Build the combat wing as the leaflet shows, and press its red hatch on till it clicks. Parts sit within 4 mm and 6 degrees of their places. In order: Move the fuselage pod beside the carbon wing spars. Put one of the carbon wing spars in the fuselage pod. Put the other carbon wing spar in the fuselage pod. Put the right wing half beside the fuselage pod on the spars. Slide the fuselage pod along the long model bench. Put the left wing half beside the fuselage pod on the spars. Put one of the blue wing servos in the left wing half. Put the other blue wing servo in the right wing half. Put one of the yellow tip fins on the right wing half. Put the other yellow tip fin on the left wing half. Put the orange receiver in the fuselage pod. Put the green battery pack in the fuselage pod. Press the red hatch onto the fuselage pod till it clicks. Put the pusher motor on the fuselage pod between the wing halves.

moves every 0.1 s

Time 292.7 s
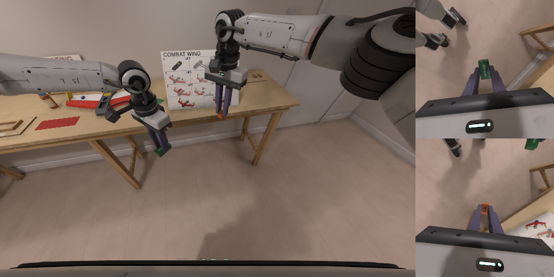C549 R513587358500600500418500558019e561519301 L456605329500600500418500558030e396520288 E500549

B524501521
R498501501 B531501528
L499500501 B539501534
B546501540
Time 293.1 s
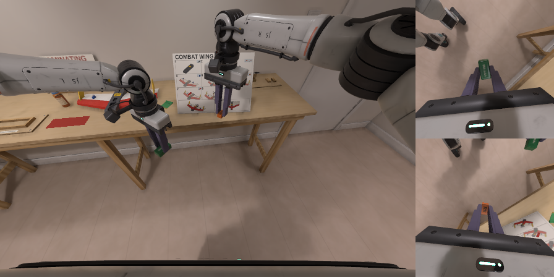C549 R512587358500600500418500558019e561519301 L456605329500600500418500558030e396520288 E500549

B552502546
R499500501 B556503550
L499500500 B561503554
B565503557
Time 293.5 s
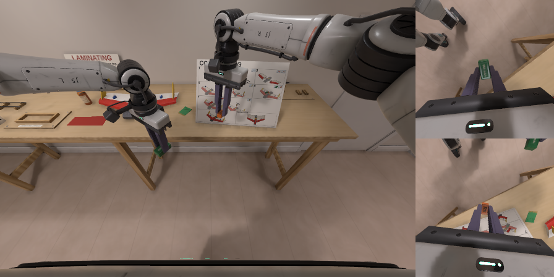C549 R512587358500600500418500558019e559519306 L456605329500600500418500558030e395520289 E500549

B567504559
B569504561
B570504562
B569504561
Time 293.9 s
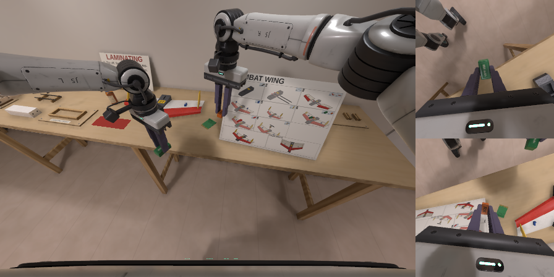C549 R512587358500600500418500558019e561519301 L456605329500600500418500558030e396520287 E500549

B568504560
L499500499 B566504558
B562503555
B558503551
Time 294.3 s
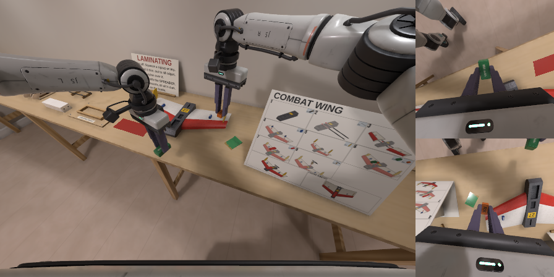C549 R512587358500600500418500558019e559519305 L456605329500600500418501558030e395520288 E500549

B553502547
B548502542
L501499500 B541501536
B534501530
